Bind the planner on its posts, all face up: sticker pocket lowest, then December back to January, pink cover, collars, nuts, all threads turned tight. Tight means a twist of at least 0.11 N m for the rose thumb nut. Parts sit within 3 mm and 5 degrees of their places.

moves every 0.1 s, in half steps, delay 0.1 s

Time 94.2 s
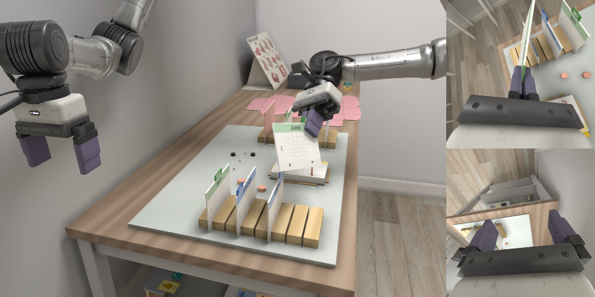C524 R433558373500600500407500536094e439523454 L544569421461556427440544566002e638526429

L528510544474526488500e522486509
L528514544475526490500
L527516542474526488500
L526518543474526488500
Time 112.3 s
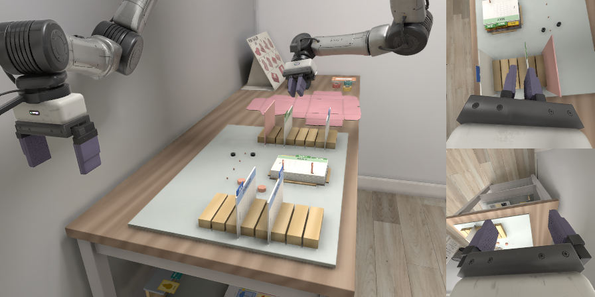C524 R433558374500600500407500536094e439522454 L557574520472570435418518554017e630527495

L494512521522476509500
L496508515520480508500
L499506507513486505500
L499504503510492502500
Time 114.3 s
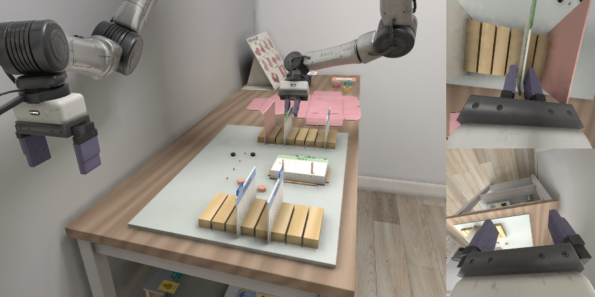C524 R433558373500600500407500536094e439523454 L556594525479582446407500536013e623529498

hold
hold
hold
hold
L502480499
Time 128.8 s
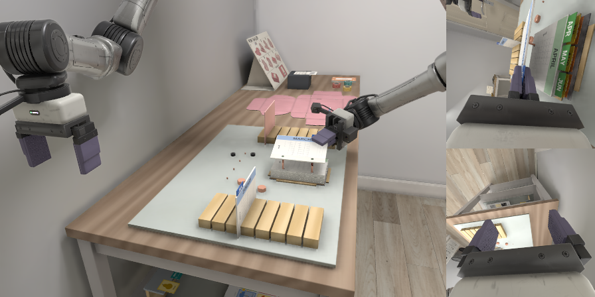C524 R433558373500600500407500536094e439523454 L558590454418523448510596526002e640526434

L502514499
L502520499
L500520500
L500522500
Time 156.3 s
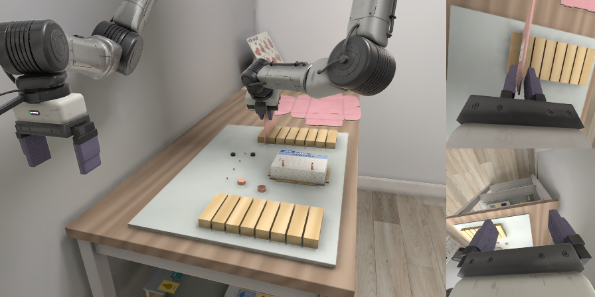C524 R433558374500600500407500536094e439523454 L533589512521582554593500464017e568535420

L500504500
L498500501500500500482
L500500500
L500502500
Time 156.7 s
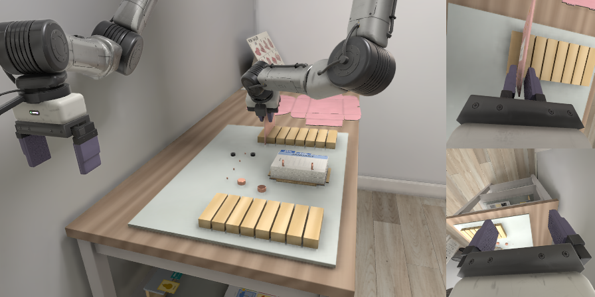C524 R433558373500600500407500536094e439523454 L533590512521582554593500464017e568535421

hold
hold
hold
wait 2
L500478500
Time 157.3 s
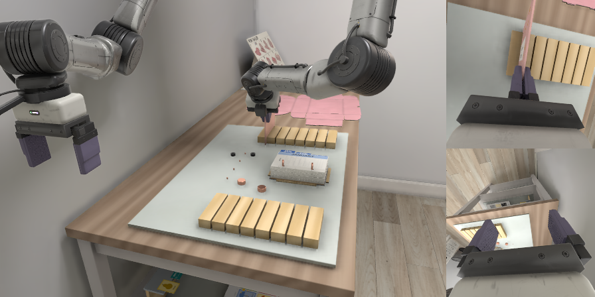C524 R433558373500600500407500536094e439523454 L534590512521582554593500464002e568535421

L502456499498500501500
L507448496495492509500
L517452494493482517500
L526464489490476520500
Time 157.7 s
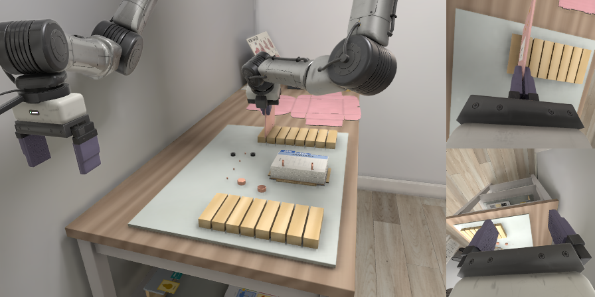C524 R433558373500600500407500536094e439523454 L534584512519583553593501464002e569534418

L528476484489476523500
L528482475490476525500
L529484468490474525500
L530486461488474526500
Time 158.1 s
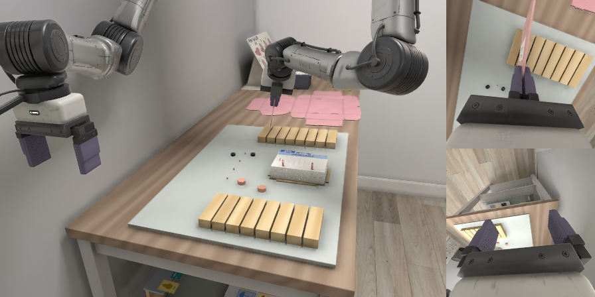C524 R433558374500600500407500536094e439523454 L540576508493588547597517483002e584535415

L528486457488474526500e611490499
L526488449488474526500e627484509
L527492447488474526500
L528496444488474526500
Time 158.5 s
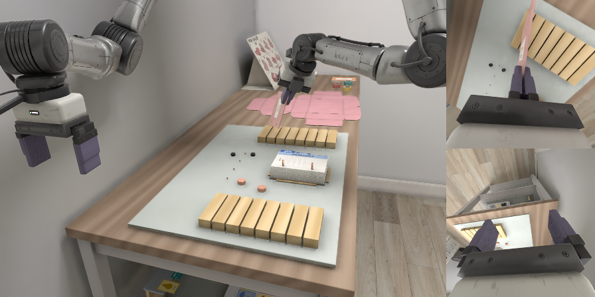C524 R433558373500600500407500536094e439523454 L546573498467588535594535500002e608533415

L526496440488474526500
L526498438488472526500
L523500438488472526500
L521502438488474526500
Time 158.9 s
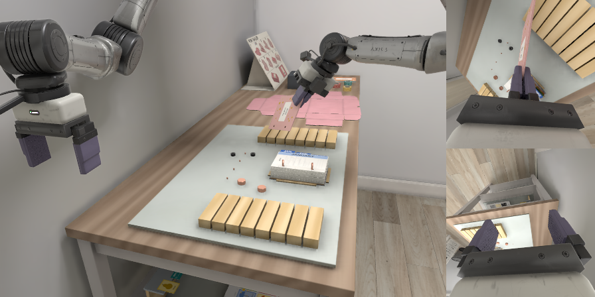C524 R433558373500600500407500536094e439523454 L552572485445581519584553515002e631524416

L519504439488474526500
L519508444488474526500e559464525
L520510446486474527500e545470524
L515512448486474527500
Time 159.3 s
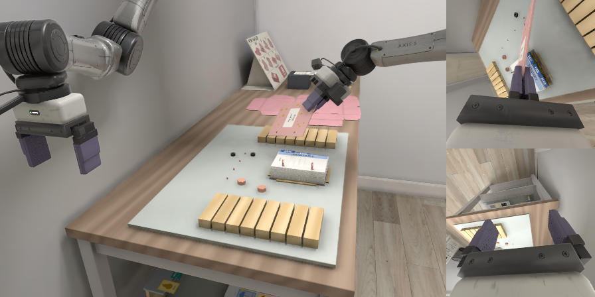C524 R433558373500600500407500536094e439523454 L556573472428570500568569525002e647514420

L512514452488474526500
L511516459488474526500
L509518464488472526500
L504520471488472526500
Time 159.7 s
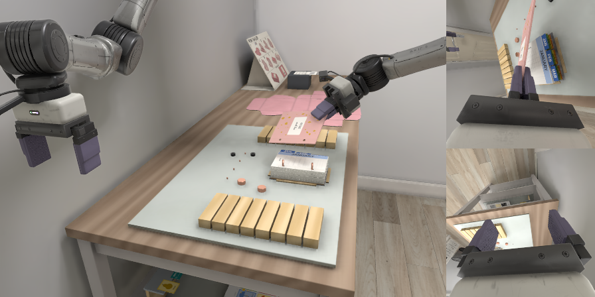C524 R433558373500600500407500536094e439522454 L559576461418554479547583529002e653512426

L503522479488474526500
L500526487490474525500
L499528494491476522500
L496526502492480520500
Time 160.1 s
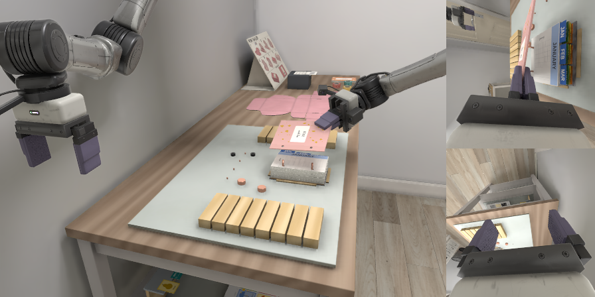C524 R433558373500600500407500536094e439522454 L560581456416534458524593529002e649518432

L497526504494486514500
L499528503496492506500
L500528500
L501516497
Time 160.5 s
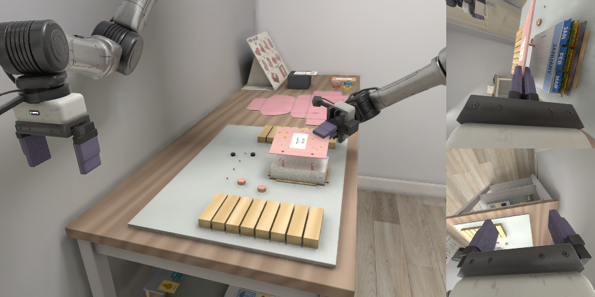C524 R433558374500600500407500536094e439522454 L560587457418523448510596526002e644525438

hold
hold
L500500500
L500502500
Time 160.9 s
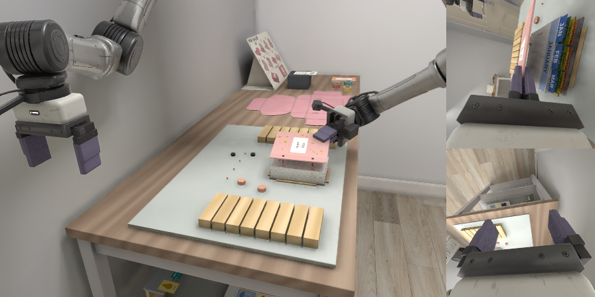C524 R433558373500600500407500536094e439522454 L560589457418523447510596526002e643525438

L500506500
L500512500e491506495
L500514500
L499514498
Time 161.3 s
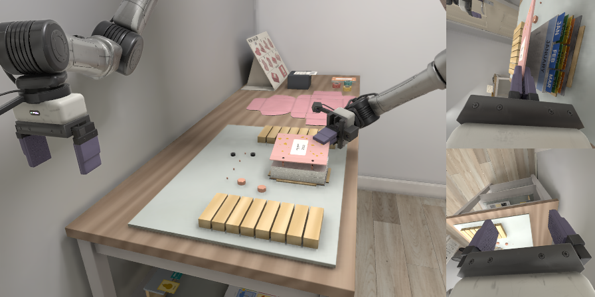C524 R433558374500600500407500536094e439523454 L560591457418523447510596526002e642526438

L500514500
L500514500
L500508500
hold
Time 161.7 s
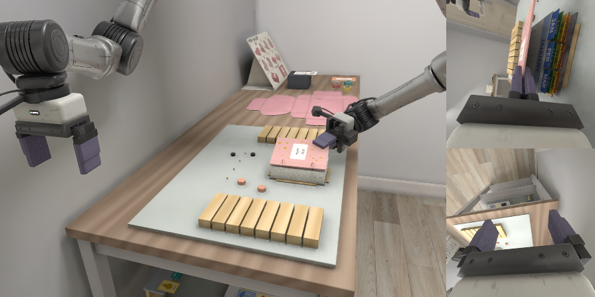C524 R433558373500600500407500536094e439523454 L560594457418523447510596526002e640527438

hold
L500500500500502500516
hold
hold
hold
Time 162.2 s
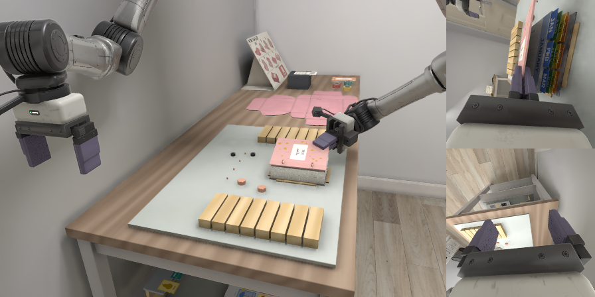C524 R433558373500600500407500536094e439523454 L560594456418523448511596526002e640527438

hold
hold
L504500503
L517500512
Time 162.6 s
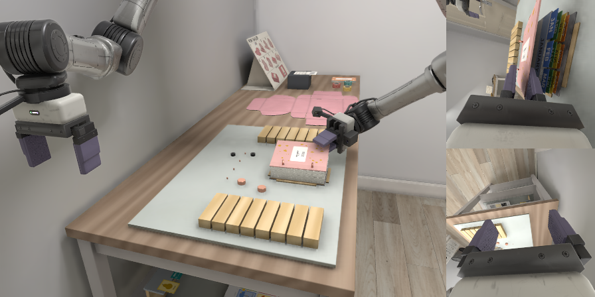C524 R433558373500600500407500536094e439523454 L560594456418523448511596526018e640527438

L533500522501500497510
L543496528505498496500
L539494530507498492500
L515492526514500484500
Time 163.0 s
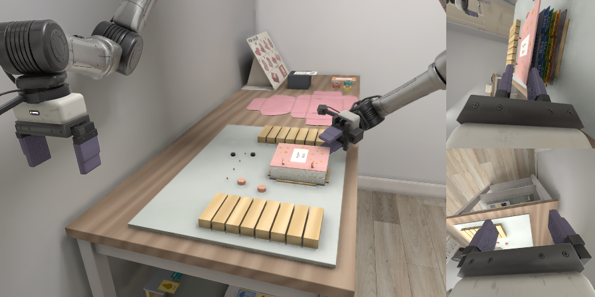C524 R433558373500600500407500536094e439523454 L566594460418525448512595528028e643526440

L487490520521498474500
L463492520523496471500
L448496526524498472500e487512506
L432500529524498472500e470526508
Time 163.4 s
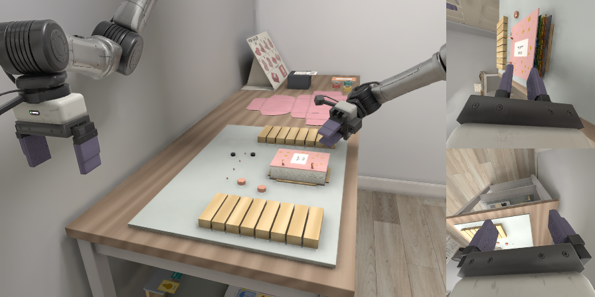C524 R433558373500600500407500536094e439523454 L565592466426546451527587541028e647523441

L420504528523498471500e455536518
L411508532525496470500e438544524
L408512534525496470500e422550527
L404516536523496471500e409552529
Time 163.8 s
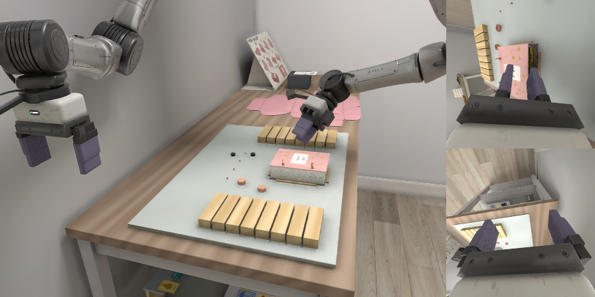C524 R433558373500600500407500536094e439523454 L548593472439569461544570556028e637531445

L403520534523496471500e400548531
L403522534523496471500e392542533
L407524532523494471500e390534534
L413524532523494469500
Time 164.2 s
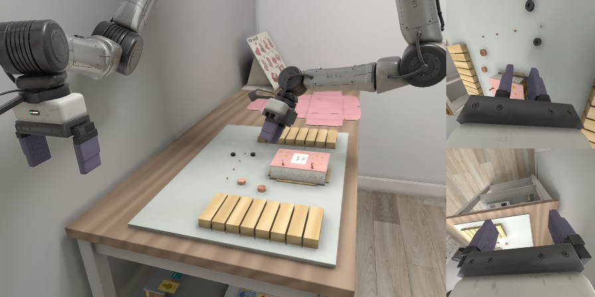C524 R433558373500600500407500536094e439523454 L529596479455585471554551567028e616541452

L423526529523494469500
L436528525523494469500
L448528521521496470500
L465524515518496473500
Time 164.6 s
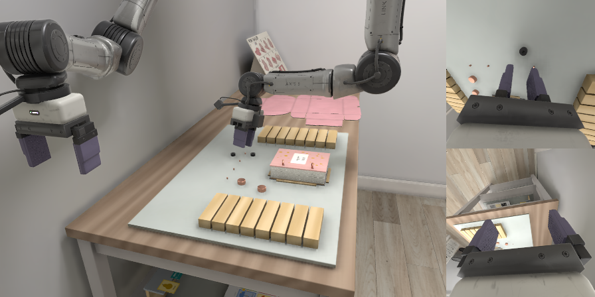C524 R433558374500600500407500536094e439523454 L509603486481597487560522577028e593545460

L480520510516496479500
L494514505512496483500
L498508501506498490500
L498504501
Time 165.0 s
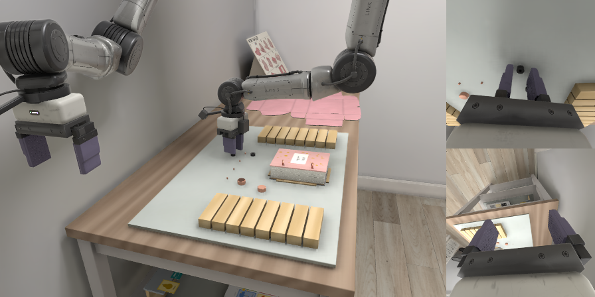C524 R433558373500600500407500536094e439523454 L504607489498600498560503580028e581545463

L500504500501500497500
hold
hold
hold
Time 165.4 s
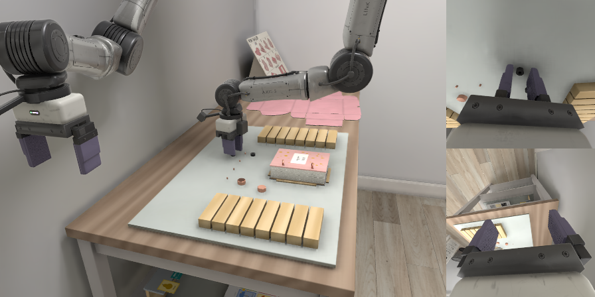C524 R433558373500600500407500536094e439523454 L504608489501600500560500580028e580545464

L500504500
L500510500
L499512498
L499510498500500500472
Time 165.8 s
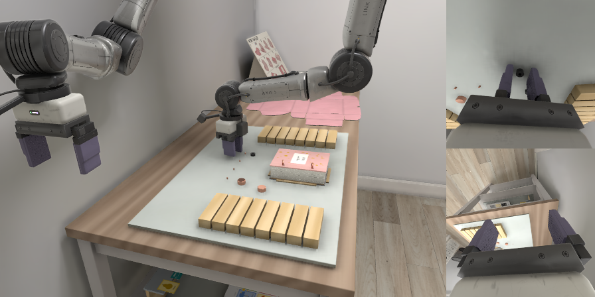C524 R433558373500600500407500536094e439523454 L504610489501600500560500580028e579545464

hold
L500502500
hold
hold
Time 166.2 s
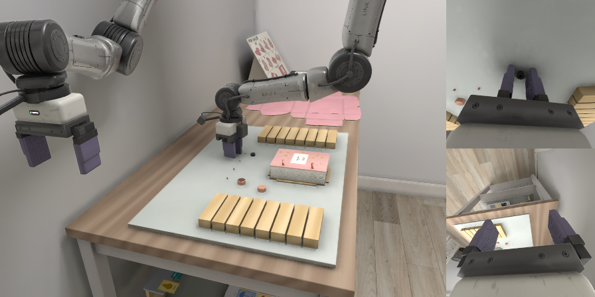C524 R433558373500600500407500536094e439523454 L504611489501600500560500580019e579545464

hold
hold
hold
L502486499500496500500
L505472493500490500500
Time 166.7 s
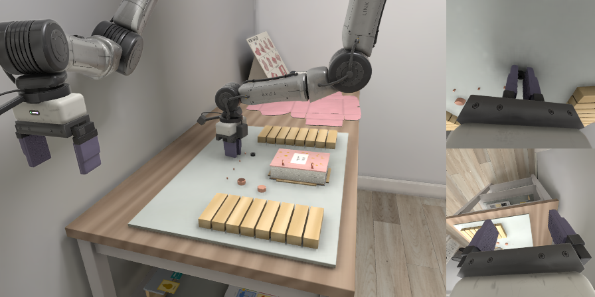C524 R433558373500600500407500536094e439523454 L504611489501600500560500580013e579545464

L523462473500480500500
L540458449500474500500
L551460432500472500500
L556462424500474500500
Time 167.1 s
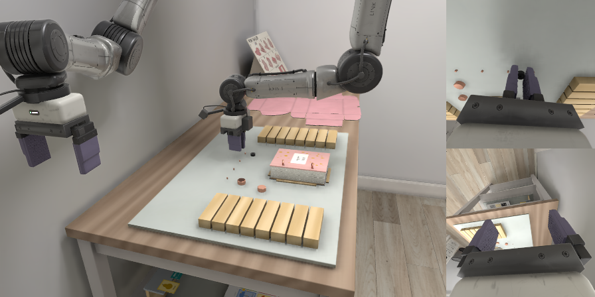C524 R433558374500600500407500536094e439523454 L508603483500600500549500587013e587545462

L560466422498476501500e570496461
L561468419497478499500
L561470419499476498500
L560474422500476500500
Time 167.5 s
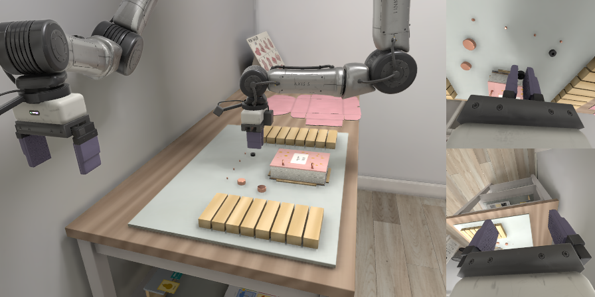C524 R433558373500600500407500536094e439523454 L521595466500600499532501595013e602544454

L556480428500476500500
L547484437500474500500
L530490456500476500500
L517498476500482500500
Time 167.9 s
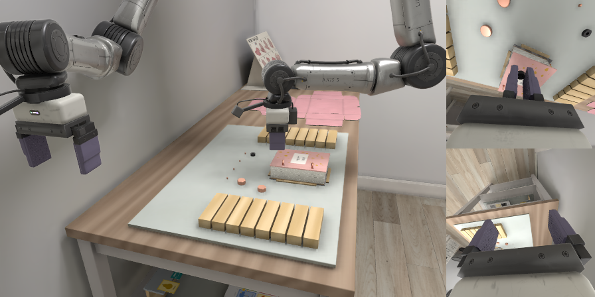C524 R433558373500600500407500536094e439523454 L533590450500600500513500599013e615541449

L507510492500490500500
L504518498
L500512500
hold
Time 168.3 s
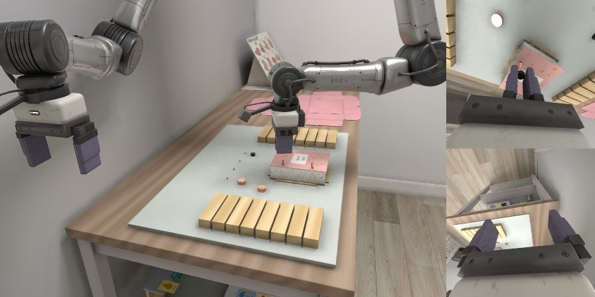C524 R433558373500600500407500536094e439523454 L535591447500600500504500600013e617541450

hold
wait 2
L500502500
hold
L500500500
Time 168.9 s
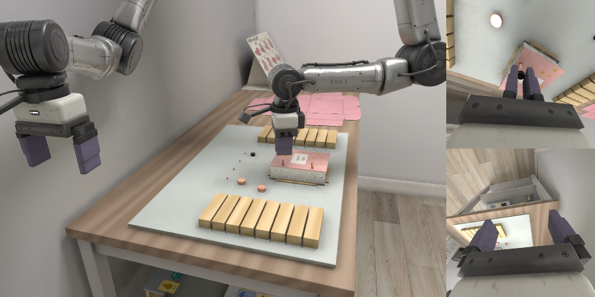C524 R433558373500600500407500536094e439523454 L535592447500600500504500600013e617541450

hold
L500504500
L500514500
L500520500
L500522500
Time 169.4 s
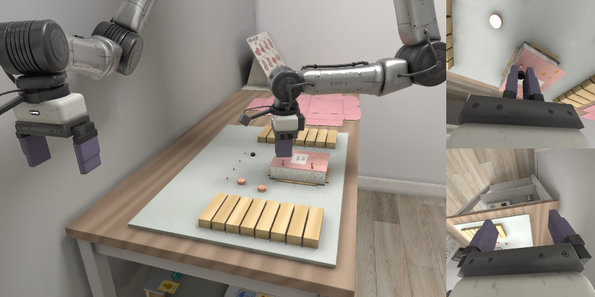C524 R433558373500600500407500536094e439523454 L535594447500600500504500600013e617541450

L500520500
L500516500
L500512500
L502508499
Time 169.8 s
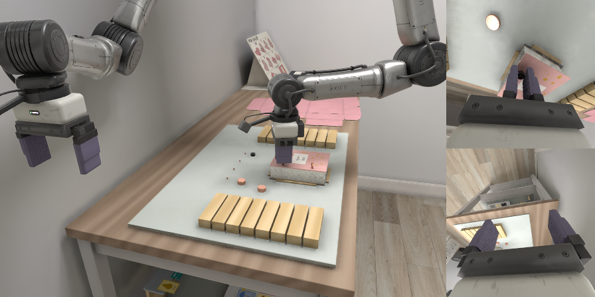C524 R433558373500600500407500536094e439523454 L535598447500600500504500600013e616541450

L502504499
L499502498
hold
L498500501
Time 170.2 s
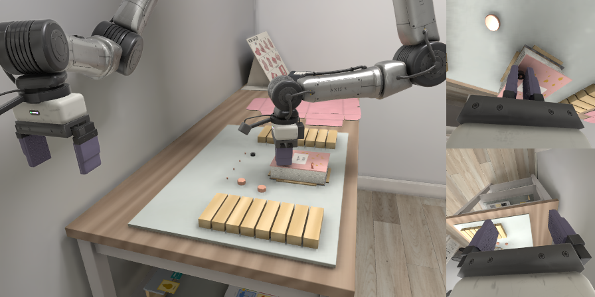C524 R433558373500600500407500536094e439523454 L535599447500600500504500600013e616541450

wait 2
L501500502
hold
L502504499
L501508497
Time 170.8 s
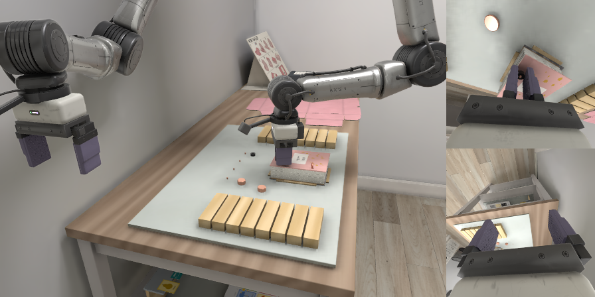C524 R433558373500600500407500536094e439523454 L535599447500600500504500600013e616541450

L499508498
hold
L500502500
hold
hold
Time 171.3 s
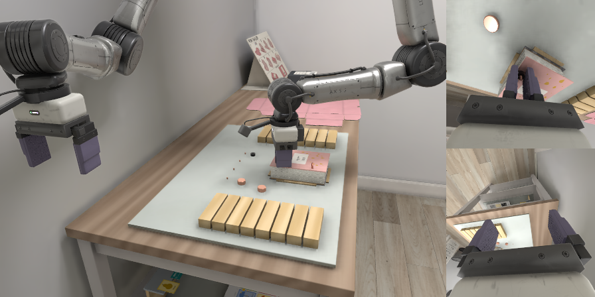C524 R433558373500600500407500536094e439523454 L535600447500600500504500600013e616541450

L500500500500498500510
hold
hold
hold
hold
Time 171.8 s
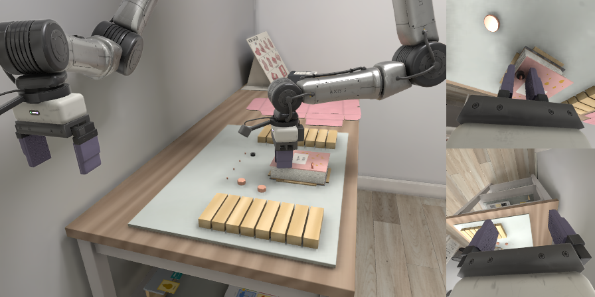C524 R433558373500600500407500536094e439523454 L535600447500600500503500600023e616541450

hold
L500490500500502500505
L499470503
L492462520500508500500
L478472555499518498500
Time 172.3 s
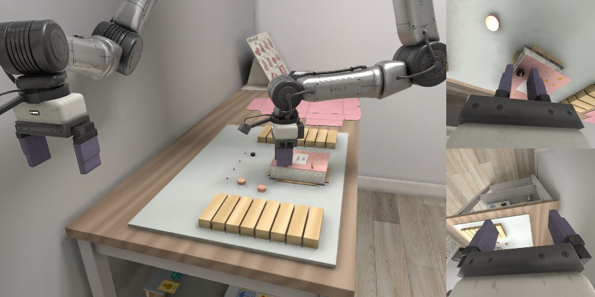C524 R433558373500600500407500536094e439523454 L535597447500600500504500600028e616541450

L465490584499522498500
L460514595500520500500
L462534595500516500500
L463542592500516500500
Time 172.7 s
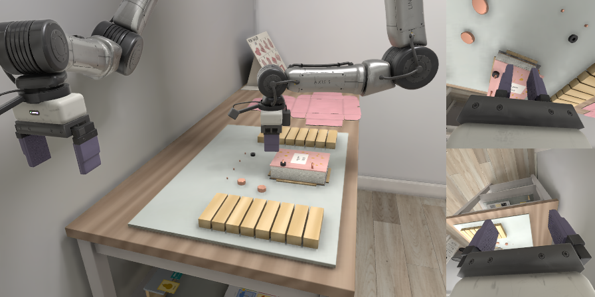C524 R433558374500600500407500536094e439523454 L529595463500600499519501598028e610543456

L464542586501516502500
L470542575501516502500
L479534557500514500500
L485522534500512500500
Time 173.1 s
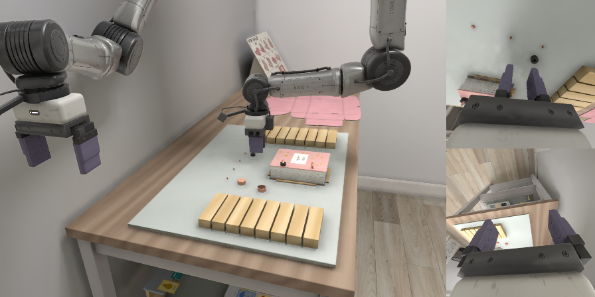C524 R433558374500600500407500536094e439523454 L521605482500600499530501595028e600544465

L494512514500508500500
L499506503502504499500
L499502503502502499500
hold
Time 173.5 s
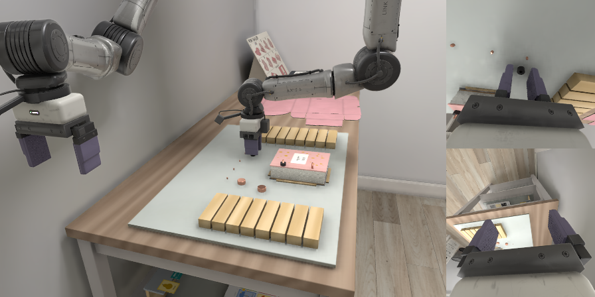C524 R433558373500600500407500536094e439523454 L519608486500600499536500593028e597545467

L500500500
hold
hold
L498506501
L498512501
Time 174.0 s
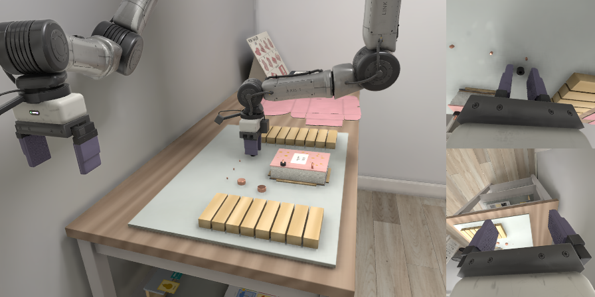C524 R433558373500600500407500536094e439523454 L519608487501600500537500593028e596545467

L497512499
L497508499501500502472
L500506500
hold
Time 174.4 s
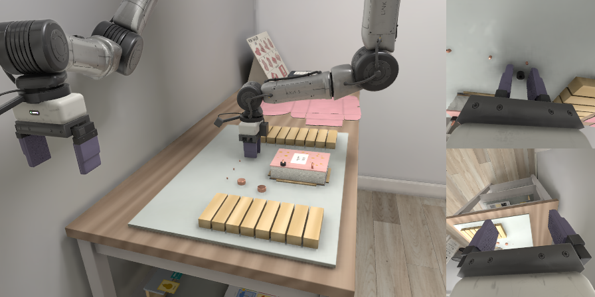C524 R433558373500600500407500536094e439523454 L519611487500600500537500593028e596545467

hold
hold
hold
hold
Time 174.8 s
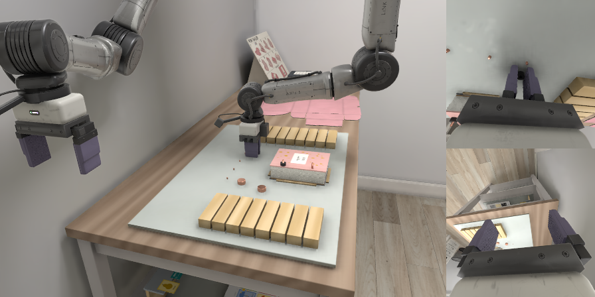C524 R433558373500600500407500536094e439523454 L519611487500600500537500593014e596545466

hold
hold
L500480500
L499460498500498500500
L504458494499486498500e512498501
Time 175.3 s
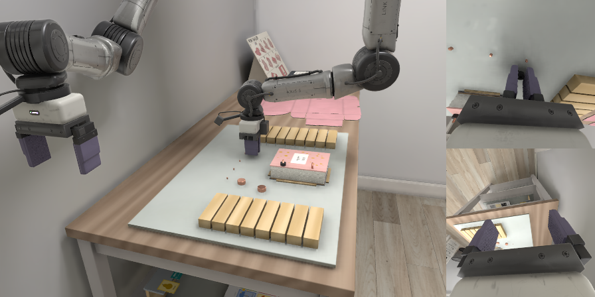C524 R433558373500600500407500536094e439523454 L519608487500600500537500593013e596545467

L511468486499472498500
L518474473500466500500
L529476464500464500500
L536476451498462501500
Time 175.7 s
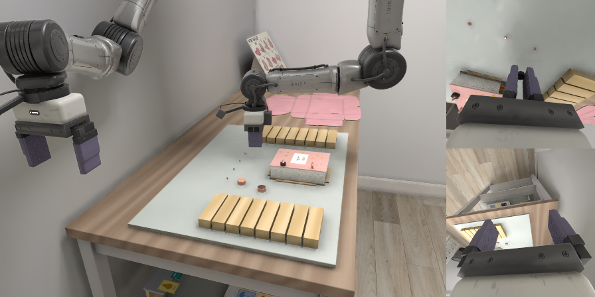C524 R433558374500600500407500536094e439523454 L522601482500600500517500599013e600544468

L542478441498462501500
L548478434500462500500
L552478430500462500500
L553480427499464498500
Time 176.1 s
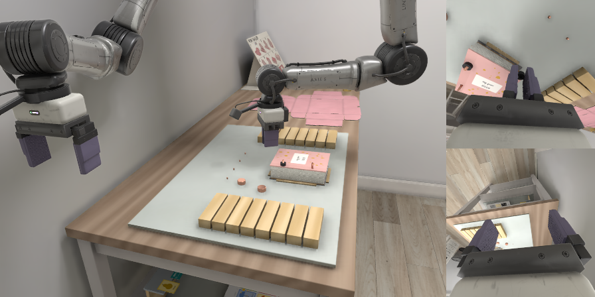C524 R433558373500600500407500536094e439523454 L531595469500600500487500599013e611542467

L553482427499464498500
L552482428500462500500
L550484433500462500500
L544488440500464500500
